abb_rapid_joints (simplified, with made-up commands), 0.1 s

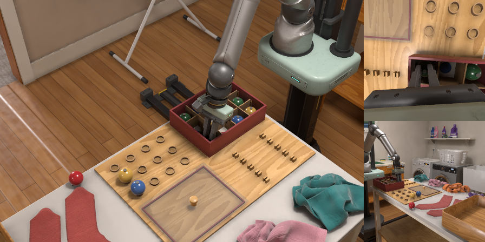R joints -7 35 8 106 -12 28 14, 575 125 74, 20 3 -98, 16 -99 0, 14. Torso joints 503. Base. Camera 1362 920 1275, -45 -53 -72, -76 65 -1
MoveAbsJ [-6.9,34.6,8.4,106.1,-12.0,28.2,14.5], v10, fine, tool0;
g_MoveTo 14.4;
Set_torso [503.1];
Set_base [0.0,0.0,0.0];

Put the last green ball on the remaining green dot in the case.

g_MoveTo 23.6;
